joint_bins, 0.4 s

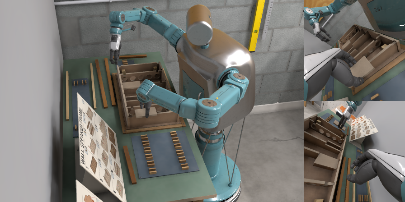R joints 146 88 -114 119 113 -72 -18, 423 -331 172, 0 0 -100, 64 77 0, 22, tips 15 28 125, 21 65 126, 4 65 125. L joints 115 35 -98 104 125 -59 -46, 442 49 108, 0 0 -100, 27 96 0, 50, tips 15 -15 124, 21 -79 126, 4 -80 125. Torso joints 217. Base. Camera 1039 1253 1197, -37 -70 -61, -89 46 1

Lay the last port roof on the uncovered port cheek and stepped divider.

128 128 128 128 128 128 128 58 128 128 128 128 128 128 128 128 128 129 73 131 106 120 143 158 92 128 128 128 128 128 128 128 128 128 127 128 128 128
